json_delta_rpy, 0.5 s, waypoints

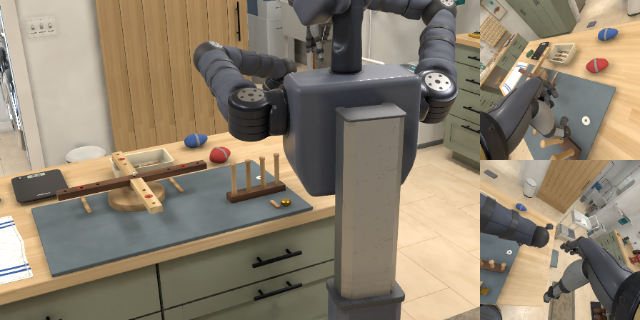R 466 -46 1353, 0 0 -100, 100 0 0, 96, tips 15 -12 123, 21 106 124, 4 106 125, -13 107 122, -28 104 102. L 597 121 1093, 0 0 -100, -33 -95 0, 29, tips 16 -15 111, 16 -75 107, 6 -44 75, -10 -40 66, -22 -39 60. Base. Camera -1292 456 1771, 91 -13 -38, -16 -99 -5

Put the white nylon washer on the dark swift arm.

{"right": {"position": {"x": -0.6, "y": 1.0, "z": 0.7}}, "left": {"position": {"x": -11.5, "y": -8.2, "z": -100.0}, "rotation": {"roll": 0.0, "pitch": -0.2, "yaw": 1.1}, "grip": 0.21, "thumb": {"thumb_x": -0.9, "thumb_y": -4.3, "thumb_z": -3.5}, "index": {"index_x": 0.1, "index_y": 3.5, "index_z": -0.6}, "middle": {"middle_x": 0.0, "middle_y": 0.0, "middle_z": -1.5}, "ring": {"ring_x": 0.0, "ring_y": 0.0, "ring_z": -1.0}, "little": {"little_x": 0.6, "little_y": -0.5, "little_z": -1.1}}}
